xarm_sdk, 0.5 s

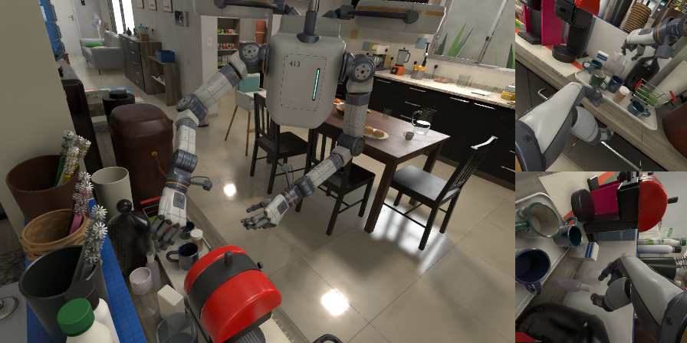R 586 -312 157, 41 -49 -77, 76 65 -1, 16, tips 15 24 125, 16 69 125, 6 43 74, -10 40 66, -21 39 60. L 345 -118 87, 0 -87 -50, -100 0 1, 51, tips 15 -14 124, 24 -80 125, 7 -80 125, -10 -40 66, -22 -39 60. Camera 1075 -9 694, -86 -10 -50, -16 99 7
right.set_servo_cartesian([585.9, -312.4, 157.4, -179.6, 39.8, 130.6])
right.set_gripper_position(146)
right.move_thumb(15.1, 24.4, 124.6)
right.move_index(15.6, 68.6, 125.1)
right.move_middle(5.9, 43.1, 74.0)
right.move_ring(-9.6, 40.2, 65.7)
right.move_little(-21.4, 38.8, 60.0)
left.set_servo_cartesian([344.9, -118.0, 86.8, 179.3, -60.0, -89.5])
left.set_gripper_position(456)
left.move_thumb(15.0, -13.5, 124.3)
left.move_index(23.9, -80.0, 125.0)
left.move_middle(6.5, -80.0, 124.9)
left.move_ring(-9.9, -40.2, 66.2)
left.move_little(-21.5, -39.3, 60.1)

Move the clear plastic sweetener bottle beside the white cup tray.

right.set_servo_cartesian([600.9, -329.9, 122.3, -179.6, 39.8, 130.6])
right.set_gripper_position(149)
right.move_thumb(15.2, 24.1, 125.0)
right.move_index(15.5, 69.2, 125.0)
right.move_middle(5.8, 43.2, 74.7)
right.move_ring(-9.7, 40.3, 65.5)
right.move_little(-21.0, 38.8, 59.4)
left.set_servo_cartesian([344.7, -117.9, 87.0, 179.3, -60.0, -89.5])
left.set_gripper_position(454)
left.move_thumb(15.1, -13.7, 124.0)
left.move_index(23.8, -80.1, 124.9)
left.move_middle(6.8, -79.9, 124.9)
left.move_ring(-9.9, -40.2, 66.3)
left.move_little(-21.1, -39.3, 59.5)
